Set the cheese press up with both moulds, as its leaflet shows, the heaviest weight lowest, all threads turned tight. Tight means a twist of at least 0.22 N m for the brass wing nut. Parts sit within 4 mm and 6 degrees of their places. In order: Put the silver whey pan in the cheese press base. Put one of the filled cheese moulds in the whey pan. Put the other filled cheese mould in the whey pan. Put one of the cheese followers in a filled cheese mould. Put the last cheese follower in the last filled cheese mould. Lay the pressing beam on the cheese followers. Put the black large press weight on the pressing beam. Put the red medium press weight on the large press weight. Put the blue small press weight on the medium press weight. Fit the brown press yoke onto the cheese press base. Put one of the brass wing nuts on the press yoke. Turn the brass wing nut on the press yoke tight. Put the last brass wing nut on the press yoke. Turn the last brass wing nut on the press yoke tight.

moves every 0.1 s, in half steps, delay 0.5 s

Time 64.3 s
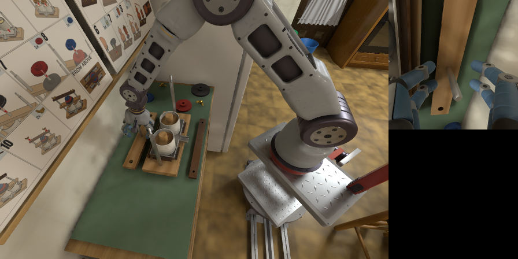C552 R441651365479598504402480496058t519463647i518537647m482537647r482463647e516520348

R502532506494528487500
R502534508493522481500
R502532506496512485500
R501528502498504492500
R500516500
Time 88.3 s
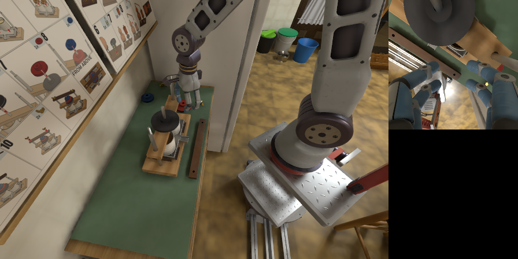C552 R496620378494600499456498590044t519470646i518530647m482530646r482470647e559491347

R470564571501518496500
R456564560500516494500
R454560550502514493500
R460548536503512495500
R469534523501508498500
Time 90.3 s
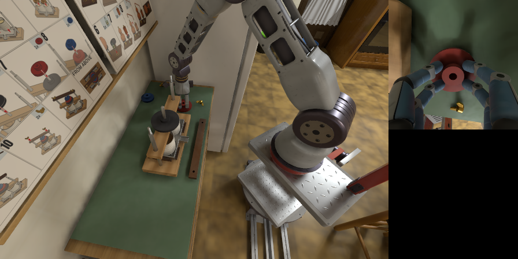C552 R487659419500600501491499600030t519477646i518522647m482522646r482478646e531521382

Rt500507497i500487495m500487495r500514496
Rt500514494i500478490m500478490r500522492
Rt500513495i500480491
Rt499508497i500486494m500485494r500514495
R500496500
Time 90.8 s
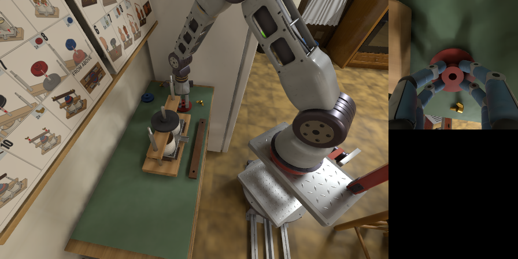C552 R487659419499600501491499600019t519482646i518517647m482518647r482477646e531521382

R509478495
R520456490t499509496i500486493m500485493r500515494
R531430485t499511495i500483492m500482492r500517493
R539414477t499513495i500481491m500480491r500520492
R543404467t499513494i500480490m500479490r500521491
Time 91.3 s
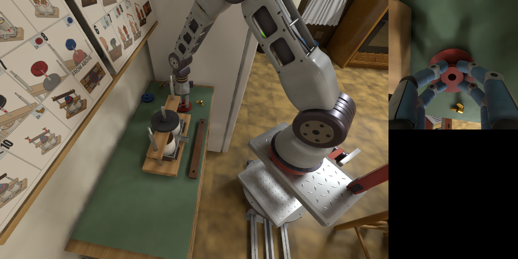C552 R487660419499600501491499600012t519485645i518513645m482514645r482482645e531521382

R539404460
R530406452
R523406446
R510410437498500499500
R498414432
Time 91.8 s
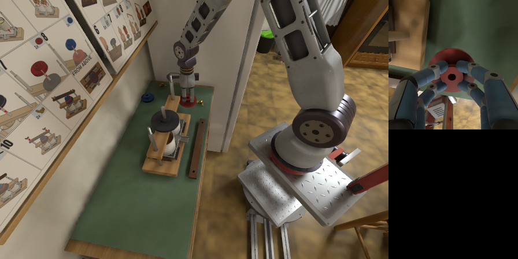C552 R495644415499600501491499600012t519485645i518512645m482514645r482482645e540511376

R484420428
R475426424
R462434421
R452442422
R439452421
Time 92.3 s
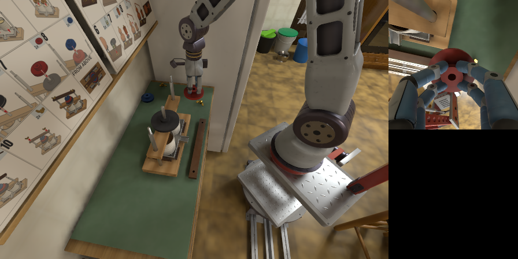C552 R501620400499600501491499600012t519485645i518512645m482514645r482482645e556495359

R433462423
R428478426
R430490434501500502500
R442500448
R459504464
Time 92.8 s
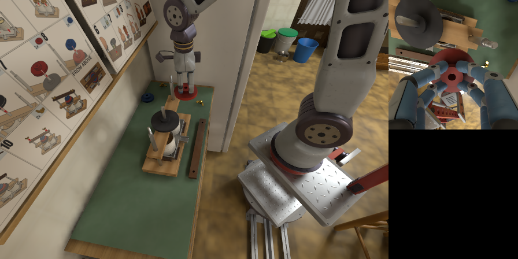C552 R492602379500600501491499600011t519485645i518512645m482513645r482482645e564489345

R479504483
hold
R500496500
hold
hold
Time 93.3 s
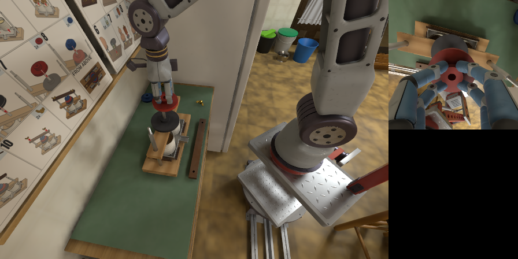C552 R475599362499600501491499600011t519485645i518512645m482513645r482482645e556491340

R501500502498500499500
R499502504495500497500
R499506504
R501506502
R502508499
R500510500
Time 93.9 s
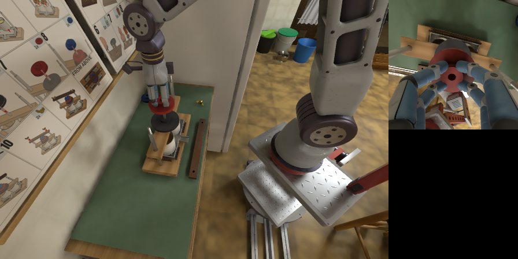C552 R473600360499600501491499600011t519485645i518512645m482513645r482482645e554492340

R500516500
R500526500
R502538499
R500548500
R500546500
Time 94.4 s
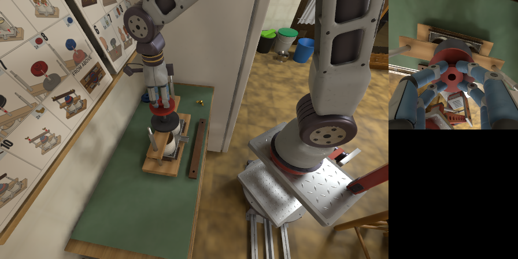C552 R473603361500600499491501600011t519485645i518512645m482513645r482482645e552493341

R500534500
R500516500
hold
hold
R502500499t499511496i500483492m500482492r500518493
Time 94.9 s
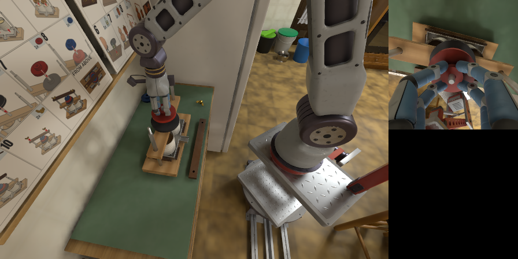C552 R473613361500600499491501600011t519485645i518512645m482513645r482482645e548495342

R500498500t499502499i500495497m500494497r500508497
Rt499492501i500509501m500508501r500496501
R500496500t499489501i500514501m500513501r500492501
Rt499489501i500515501m500513501r500491501
R500496500i500510501
R500496500t500499500i500503500m500503500r500497500
R500496500r500500501
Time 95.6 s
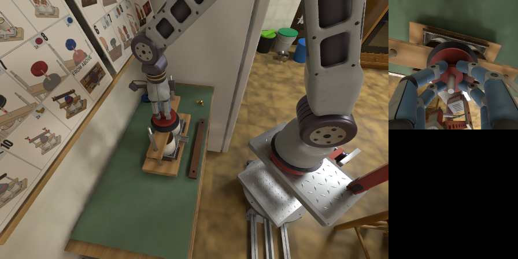C552 R473617361500600499491501600014t519484645i518513645m482514645r482481646e545496343

R500498500i500499500m500499500r500501500
hold
hold
R519490501501504502500t500498500i500502500m500502500r500498500
R538482504501508504500t500494500i500506500m500506500r500494500
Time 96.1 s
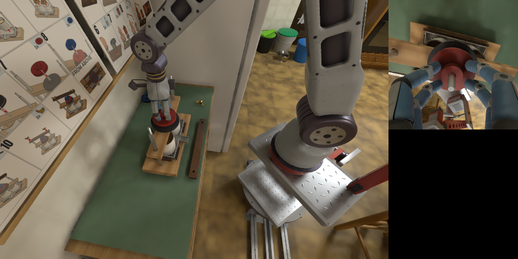C552 R473615361500600499491501600039t518473646i518528646m482527646r482473647e546496342

R558480515502512506500t500491500i500509500m500509500r500491500
R567486533502516506500t500491500i500509500m500509500r500490500
R568492558502522508500
R561504577502524508500
R552512590502526508500m500502500
R539516595502528508500
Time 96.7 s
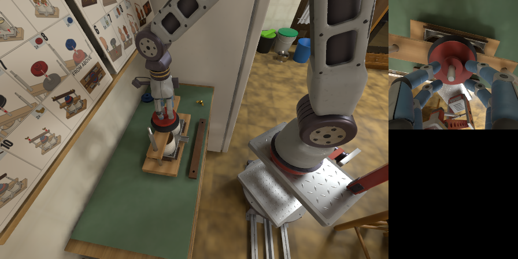C552 R477613361499600499494501600042t518471646i518529646m482529646r482472647e551494342

R527522598502528508500
R516528597503528510500
R502532597503530510500
R489534596503532510500
R473540590503532510500
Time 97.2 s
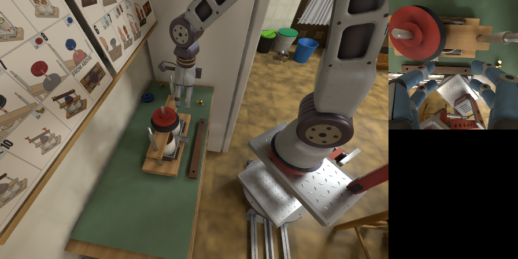C552 R493613378491600501514500599059t518462646i518537646m482537646r482462647e563490345

R459544584500532508500
R444546574500532508500
R436546568503530510500
R429548559503530510500
R426550554501530510500
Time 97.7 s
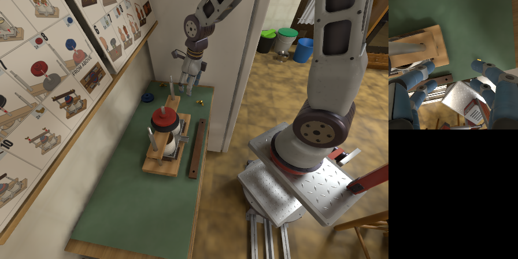C552 R495620405484598506541502591059t518462646i518537646m482538646r482462647e559494357

R422550546500528508500
R419548543500526508500
R416548542501526510500
R416548540501526510500
R418548533500524508500
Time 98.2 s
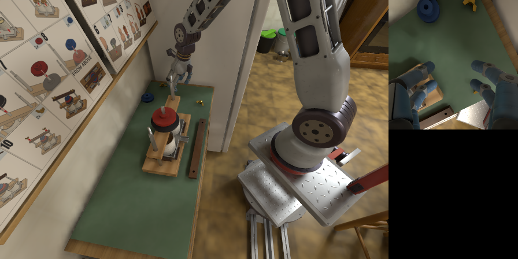C552 R480633425478597511566506575059t518462646i518537646m482538646r482462647e545506373

R423544529500522508500
R438534523500518508500
R454524515500512506500
R475510507501506504500
R492504502501502502500
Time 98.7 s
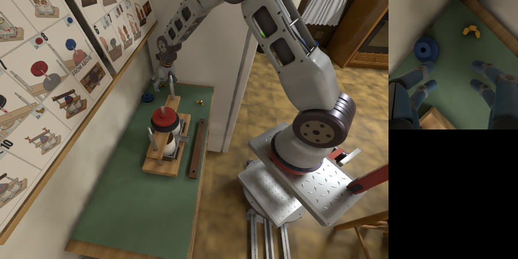C552 R458646437475595517582512556059t518462646i518537646m482538646r482462647e529523382

hold
hold
R498510499
R498518499
R498520499
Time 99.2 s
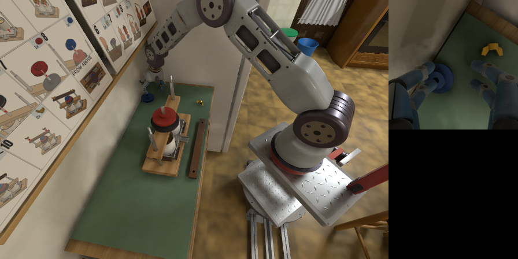C552 R444654443472594520588517544059t518462646i518537646m482538646r482462647e520536386

R502514499
R513510494
R526504491
R536502486
R538502486r500503500
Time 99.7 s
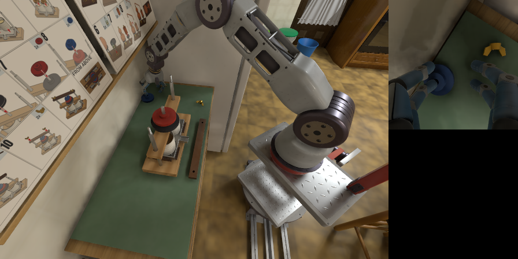C552 R444656443472594520588517544059t518462646i518537646m482538646r482462647e520537386

R539502485r500505499
R539502485
R539502485r500505500
R538502486r500504500
R538500486
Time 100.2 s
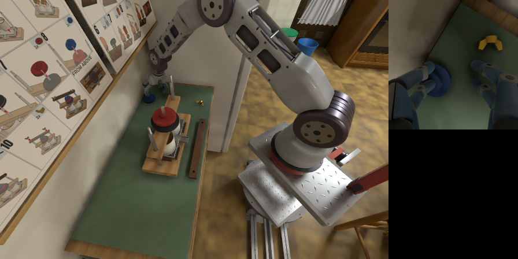C552 R448658441472594520588518543059t518462646i518537646m482538646r482458647e521535386

R538502486r500505500
R536502488
R532500489
R519494493
R505488496
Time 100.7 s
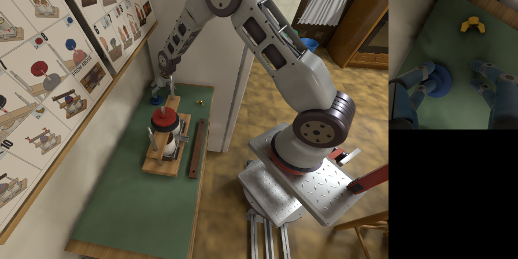C552 R458658437472594520588518544059t518462646i518537646m482538646r482461646e526529385

R500484500
R500482500r500499500
R501486502r500497500
hold
hold
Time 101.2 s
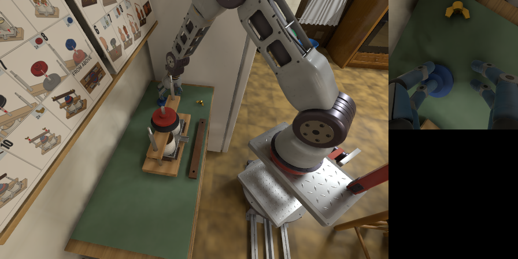C552 R467657434472594520588517544059t518462646i518537646m482538646r482463646e529524384

hold
R486496487493494491500t500503500i500497500m500497500r500504500
R474492474488490480500t500505500i500495500m500495500r500505500
R468500467484484471500
R469512471480482466500t500505500i500495500m500495500r500505500
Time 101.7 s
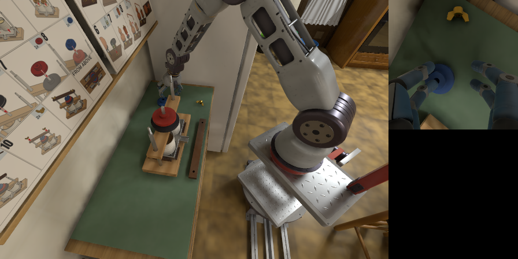C552 R467654434472594520588517544059t518462646i518537646m482538646r482463646e531522383

R474528480481484470500t500505500i500495500m500495500r500505500
R483534492485486477500i500495500m500495500r500505500
R491524498492492488500t500505500i500495500m500495500r500505500
Rt500505500i500495500m500495500r500505500
R500498500500500500500i500495500m500495500r500505500
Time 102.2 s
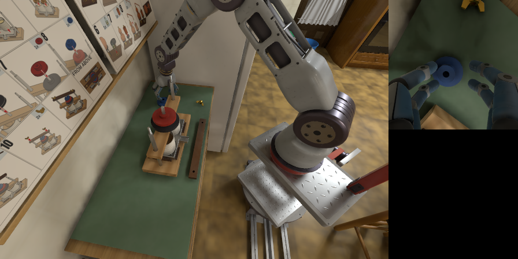C552 R462654428486599509586507551051t518467646i518533646m482534646r482467646e527525382

Rt500504500i500496500m500495500r500504500
R500500500t500504500i500496500m500495500r500504500
Rt500504500i500496500m500495500r500504500
Rt500504500i500496500m500495500r500504500
Rt500504500i500496500m500495500r500504500
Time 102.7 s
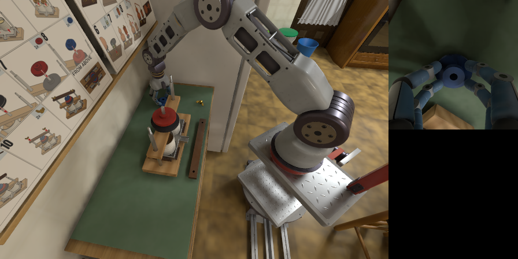C552 R459659426500600500582500557036t518474646i518526646m482527646r482474646e519537384

Rt500504500i500496500m500495500r500504500
Rt500504500i500496500m500501500r500504500
Rt500504500i500496500m500501500r500505500
Rt500499500i500499500r500499500
Rt500504498i500493497m500490497r500507497
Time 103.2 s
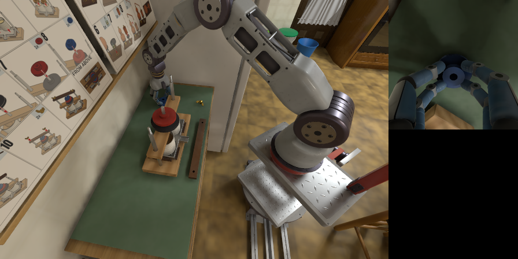C552 R459659426500600500582500557024t518480646i518520646m482520647r482480646e519536384

Rt500508497i500487495m500483495r500513495
Rt500509497i500486495m500484495r500514495
Rm500487495r500514495
R502496499500498500500t500508497m500487495
R513484496500486500500i500487495r500514495
R529466492498474501500t500509496i500486494m500485494r500516494
R542442486499460502500t500511495i500484493m500483493r500518492
R549424482501448502500t500512495i500483493m500482492r500519492
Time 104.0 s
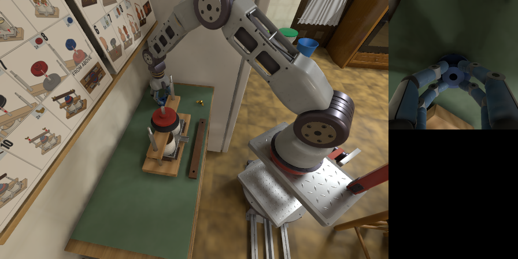C552 R459659426500600500582500557014t518485646i518515646m482516646r482484646e519537384

R554414479500442500500
R553412475498440499500t499511496
R552410471498438501500t499510496
R552412469500438500500
R551412465500436500500
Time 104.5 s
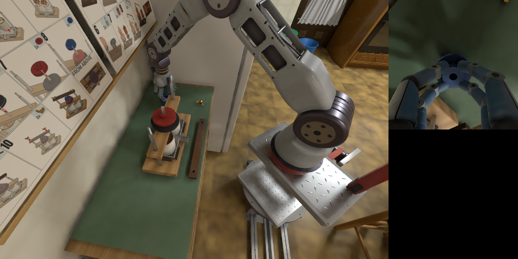C552 R466651424499600500567501575013t519486645i518515646m482516646r482484646e523529382

R547414460500434500500
R545414454500434500500
R542416449500432500500
R536418442500428500500
R528424434500424500500
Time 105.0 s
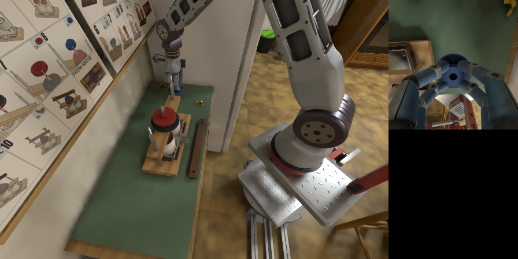C552 R481627417499600499515501599012t519486646i518515646m482516646r482484646e539509372

R517432427500420500500
R505442420500418500500
R484460413500418500500
R465478410500418500500
R449496412499422498500
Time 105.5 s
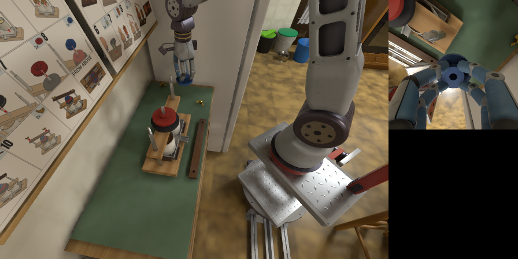C552 R492605403498600500452500588012t519486646i518515646m482516646r482484646e557494357

R440506417499428498500
R437514422499436498500
R440518432500444500500
R450518447500458500500
R463512464500472500500
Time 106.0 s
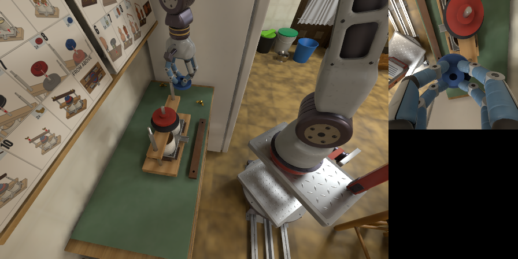C552 R489594380499600499405499530012t519486646i518515646m482516646r482484646e566489344

R482506480498484501500
R494500493
hold
hold
R502502499
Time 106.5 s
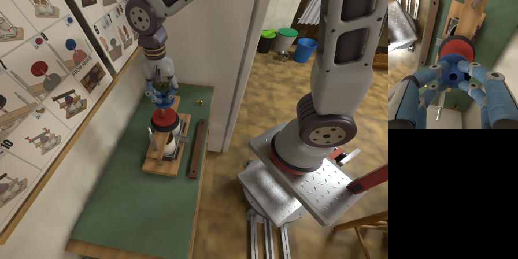C552 R474599362501600500402501479012t519486646i518515646m482516646r482484646e555492340

R504506499
R502508499
R502506499
R500508500i501483493m501482492r501519492
R500512500i501483493m501482492r501519492
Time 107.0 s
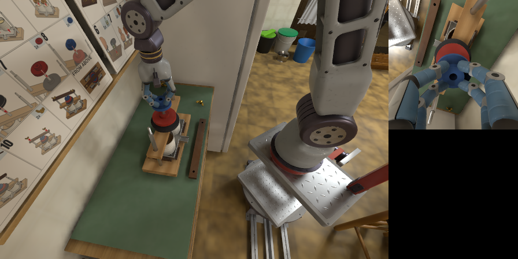C552 R473599360500600499403500474012t519486646i518515646m482516646r482484646e553492340

R500522500i501483493m501482492r501519492
R502530499i501483493m501482492r501519492
R500532500i501483493m501482492r501519492
R500528500i502483493m502482492r501519492
R500516500i502483493m502482492r502519492
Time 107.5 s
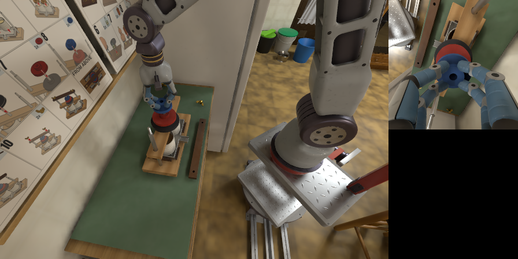C552 R473602360500600499403500475012t519486646i518515646m482516646r482484646e553493340

Ri502483493m502482492r502519492
Ri502484493m502482493r502519492
Ri502484493m502482493r502519492
R500500500t499508497i501487495m501487495r501515494
Rt500503499i500496499m500495499r500505499
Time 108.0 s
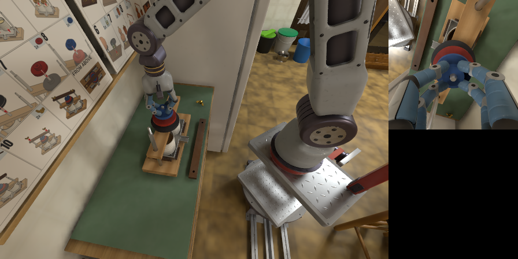C552 R473610360500600499403500475012t519486646i518515646m482515646r482484646e549494341

R500498500t500499500i500501500m500500499r500499500
R500496500m500501500
Rt500499500
R500496500i500500499r500500499
Rt500498500i500502500m500502500r500498500
R500494500t500492500i500507500m500507500r500493500
R500494500t499488500i500511500m500511500r500490500
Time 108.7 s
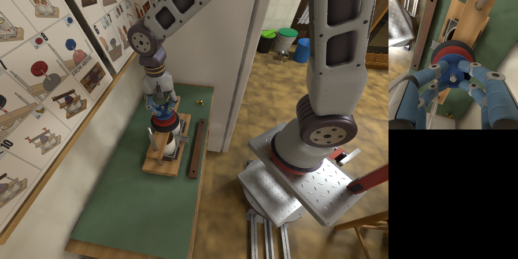C552 R473610360500600499403500475016t519485646i518516646m482517646r482483647e549495341

Rt499492500i500508500m500508500r500493500
Ri500504500m500503500r500497500
hold
hold
R506490484502502501500t500496500i500504500m500504500r500496500
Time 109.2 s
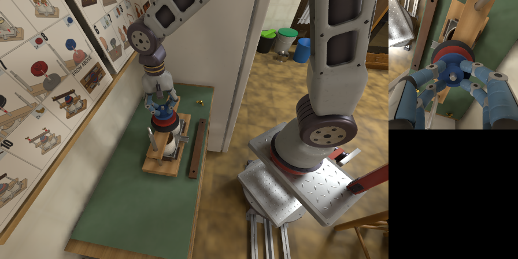C552 R473609360500600499403500475026t519479646i518521646m482521646r482478646e549494341

R511482466502504501500t500493500i500507500m500507500r500493500
R524484446501506502500
R534496437499510502500
R548512433501512502500
R555534437500514500500
R557556451500516500500
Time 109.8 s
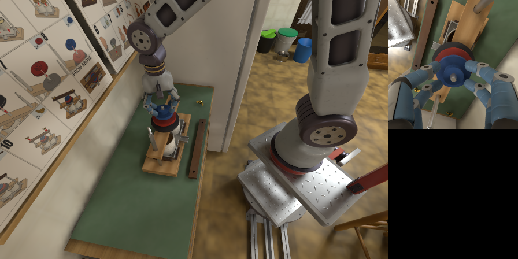C552 R474607358500600500403500476041t518471646i518528646m482528647r482472646e550494340

R553572467498516501500
R549582480498516501500
R545586490500516500500
R539588498499516498500
R534590503499516498500
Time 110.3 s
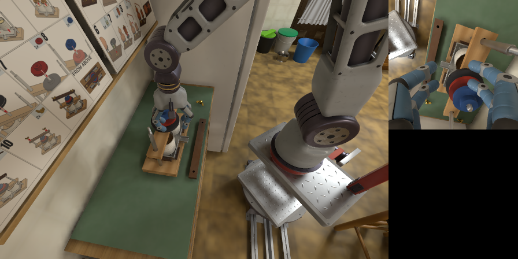C552 R485611341498600501401498486051t518466646i518533646m482533646r482466646e560490334

R527588509500516500500
R522580513500514500500
R516562512500510500500
R511544509500508500500
R505522505
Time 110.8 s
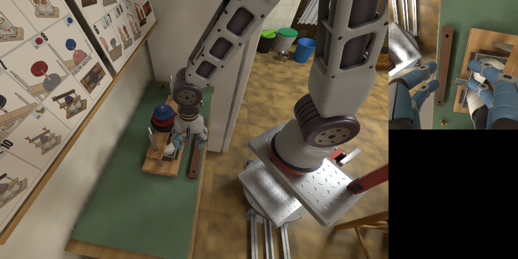C552 R498634338499600501400499501051t518466646i518533646m482533646r482466646e553492333

R501508502
hold
hold
R504518505500504500500t500501500i500499500m500498500r500501500
R508538512499506498500t500505500i500496500m500495500r500505500
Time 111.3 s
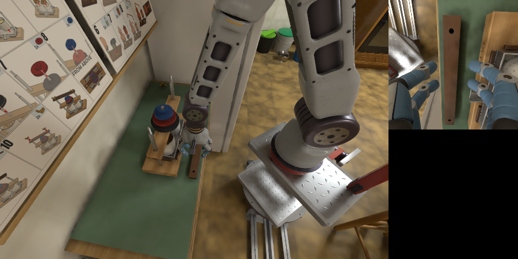C552 R502652341499600501401499512051t518466646i518533646m482533646r482466646e537500337

R508546514499508498500
R508540512500506500500t500504500i500496500m500495500r500505500
R504526507500504500500t500504500i500496500m500495500r500505500
Rt500504500i500496500m500495500r500505500
Rt500504500i500496500m500495500r500505500
Rt500504500i500496500m500495500r500504500
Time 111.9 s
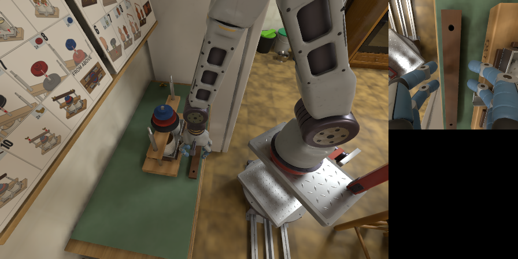C552 R503656342500600500401500514049t518468646i518532646m482532647r482467646e532503338

Rt500504500i500496500m500495500r500504500
Rt500504500i500496500m500495500r500505500
Rt500499500i500496500m500500499r500499500
Ri500499501r500499500
Rt500514495i500482494m500479492r500520493
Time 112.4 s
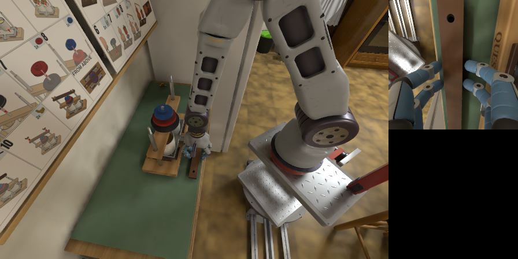C552 R504662344500600500402500518036t518475646i518526646m482525647r482475646e527507340

Rt500528488i500464482m500462481r500539481
Rt500536480i500453469m500452469r500549468
Rt500535481m500452469
R500496500r500547469
R499480498t500533482r500546470
R499460496
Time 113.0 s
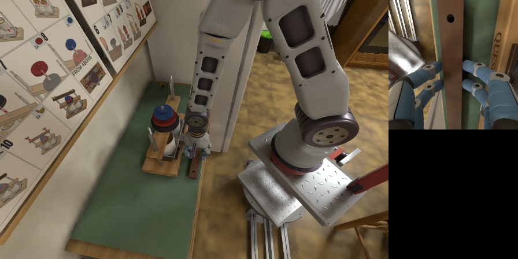C552 R504662344500600500402500518028t518477646i518521646m482521646r482477646e527507340

R496436493501500502500
R493418491
R490406494
R484404496
R479404500
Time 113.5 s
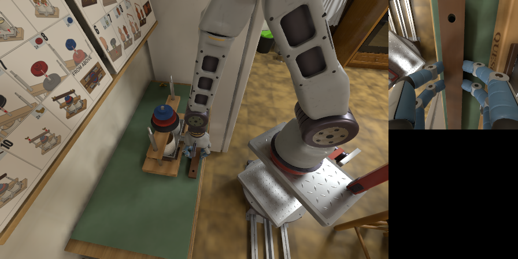C552 R504660344500600500402500518025t518480645i518521646m482520645r482480646e529506340

R473406501
R466406505
R463408508
R458412512
R454414515
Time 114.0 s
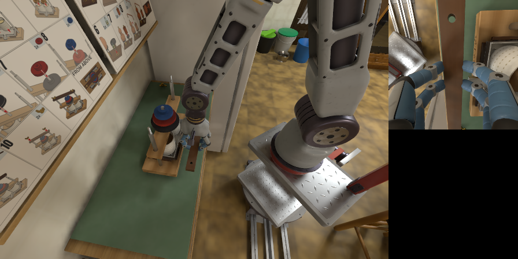C552 R502638342499600501402499518025t518480645i518521646m482520645r482480646e550494336

R448418516
R445422517
R438434517
R436450518499500498500
R442474516
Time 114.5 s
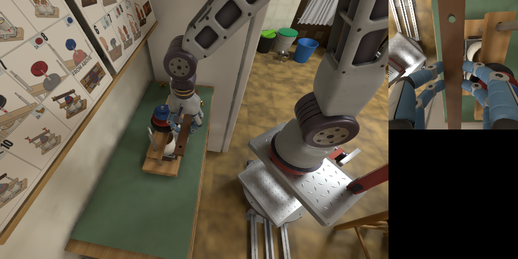C552 R493613344499600500402499518025t518480645i518521646m482520645r482480646e564488334

R456492512
R477500506
R492500502
hold
hold
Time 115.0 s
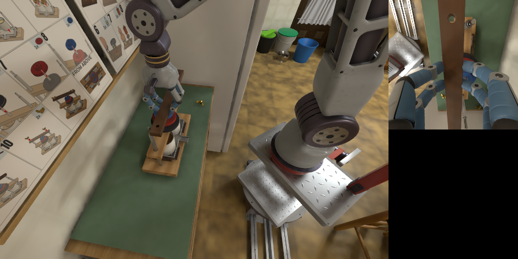C552 R477593348500600500402500518025t518480645i518521646m482520645r482480646e561489335

R499504498502500499500
R499506498501498498500
R500508500
R499508502
R498508501
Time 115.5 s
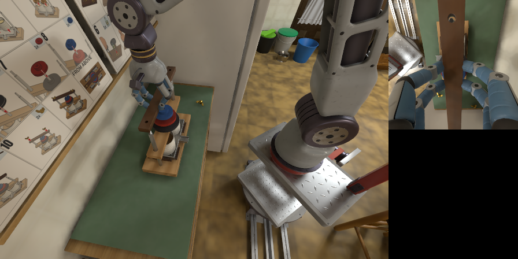C552 R471592350500600500402500518025t518480645i518521646m482520645r482480646e556491336

R498506499
R499502498
R501504498
hold
R502502501
